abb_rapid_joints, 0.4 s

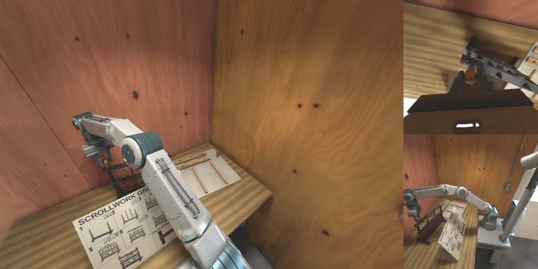R joints -9 48 23 50 -17 85 -169, 679 207 312, -1 0 -100, 26 -97 0, 31. Torso joints 597. Base. Camera -3 99 790, 69 -48 -54, -57 -82 0
MoveAbsJ [-8.7,48.3,23.0,50.0,-16.7,84.8,-169.0], vmax, fine, tool0;
g_MoveTo 30.8;
Set_torso [597.0];
Set_base [0.0,0.0,0.0];

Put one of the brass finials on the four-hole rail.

MoveAbsJ [-10.7,51.7,22.5,44.2,-17.8,86.2,-169.0], vmax, fine, tool0;
g_MoveTo 20.8;
